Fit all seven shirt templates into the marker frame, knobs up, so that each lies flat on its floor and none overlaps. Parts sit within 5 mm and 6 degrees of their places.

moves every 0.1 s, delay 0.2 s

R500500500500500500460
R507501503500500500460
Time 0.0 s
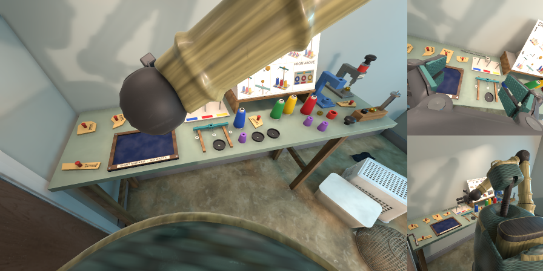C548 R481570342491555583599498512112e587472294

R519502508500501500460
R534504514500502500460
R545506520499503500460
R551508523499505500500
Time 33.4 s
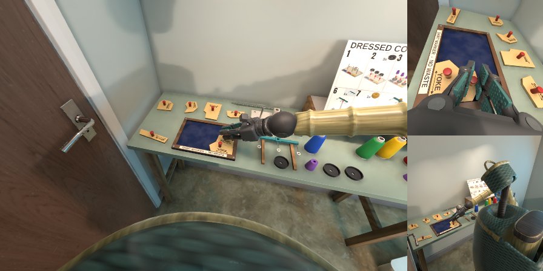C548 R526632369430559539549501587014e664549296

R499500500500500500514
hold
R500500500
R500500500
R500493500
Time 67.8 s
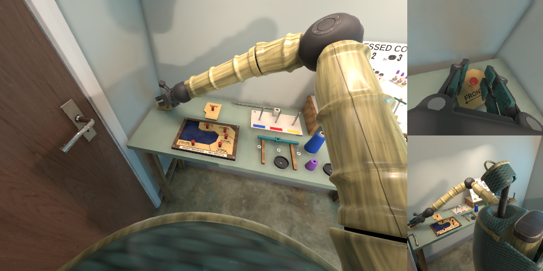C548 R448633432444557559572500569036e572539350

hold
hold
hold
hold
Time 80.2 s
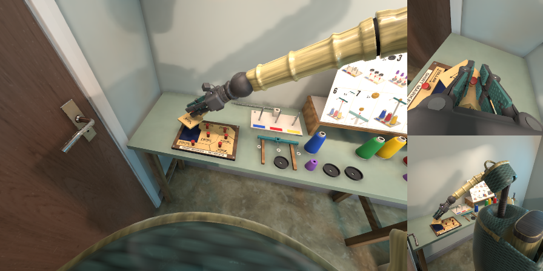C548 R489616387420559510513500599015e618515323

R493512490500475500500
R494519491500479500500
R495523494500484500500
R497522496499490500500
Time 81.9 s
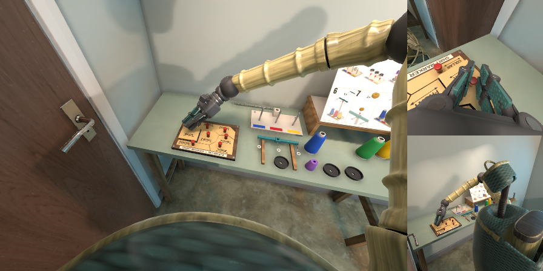C548 R485629381425559469462500592015e607529336

R501502501
R500504500
R499505499
R499505500
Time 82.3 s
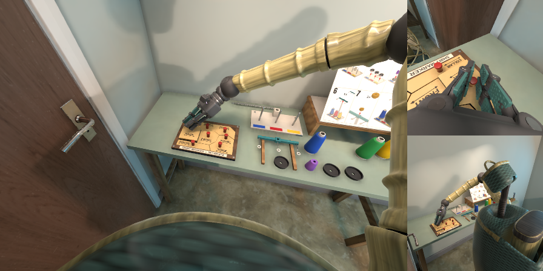C548 R486629381425559469462500592015e608529336

R500505500
R500503500
hold
hold
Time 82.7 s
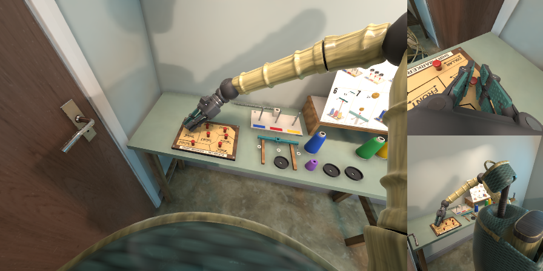C548 R486631381425559469462500592015e607531337

R500500500500500500513
hold
hold
hold
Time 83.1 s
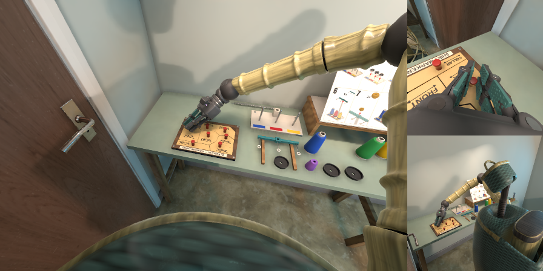C548 R486632381425559469462500592021e607531337

R499494500
R500482500
R500470500500500500540e503483490
R500461500500500500540e504480488
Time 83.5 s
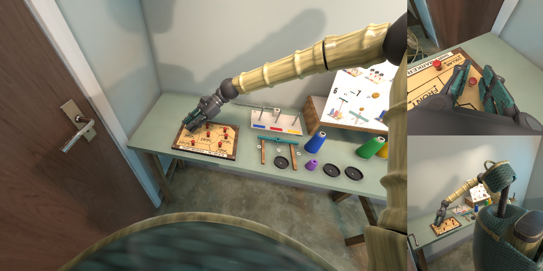C548 R486630381425559469462500592028e607531337

R499461500500500500540
R499464500500500500531
R499472499
R500480500
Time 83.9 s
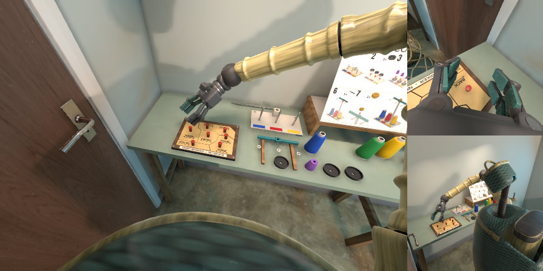C548 R486614381425559469462500593074e608522332

R500488501
R501495500
hold
hold
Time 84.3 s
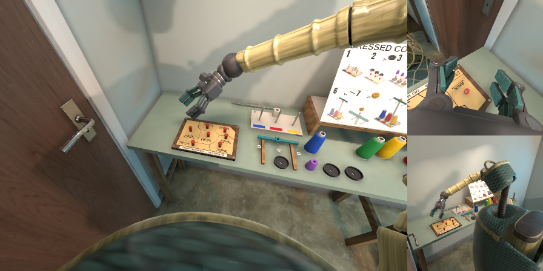C548 R486607381425559469462500592079e608516329

R499500500
hold
hold
hold
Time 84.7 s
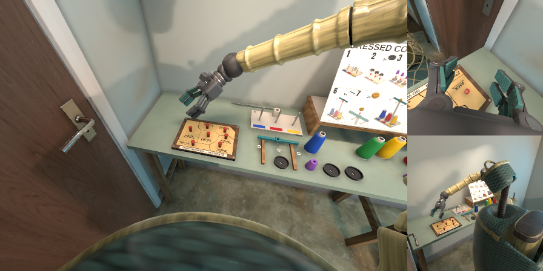C548 R486607381425559469462500592079e609516329

hold
hold
hold
hold
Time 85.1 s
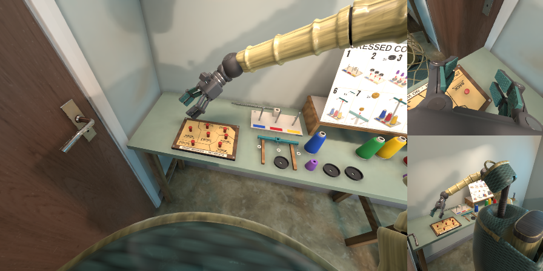C548 R486607381425559469462500592079e608516329

hold
hold
hold
hold
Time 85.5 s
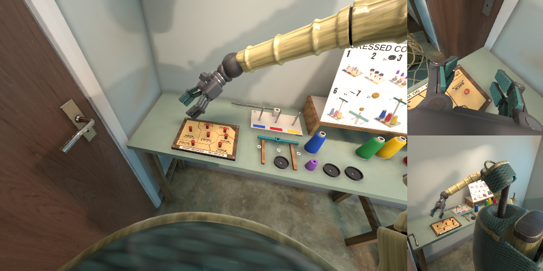C548 R486607381425559469462500592079e608516329

done
